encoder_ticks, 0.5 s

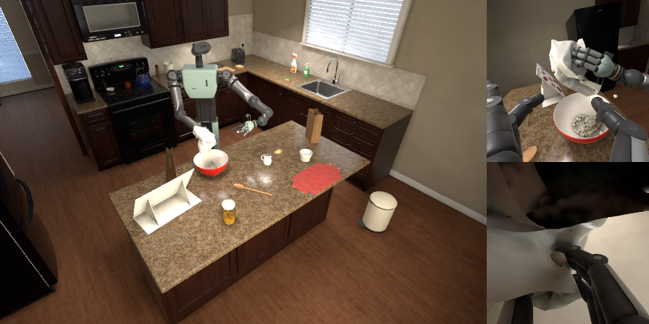R joints 41 -7 -57 54 46 17 -35, 769 102 1280, 81 25 53, -48 80 36, 0, tips 0 -14 140, 23 -8 142, 0 4 148, -23 -7 143. L joints 50 45 -18 52 -78 35 93, 696 324 1253, 45 -89 -9, -87 -42 -26, 72, tips 0 46 145, 23 -101 131, 0 -44 147, -23 -102 129. Torso joints 926. Base. Camera 2543 368 2303, -81 1 -59, 1 100 0
2509,1968,1396,2661,2569,2245,1646,0,0,-14,140,23,-8,142,0,4,148,-23,-7,143,2611,2564,1844,2637,1165,2448,3108,72,0,46,145,23,-101,131,0,-44,147,-23,-102,129,926,0,0,2048

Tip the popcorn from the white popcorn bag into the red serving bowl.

2501,1953,1404,2617,2572,2278,1657,0,0,-1,134,23,-13,139,0,-14,139,-23,-13,140,2611,2564,1845,2638,1165,2448,3108,73,0,46,145,23,-103,128,0,-44,147,-23,-102,129,926,0,0,2048
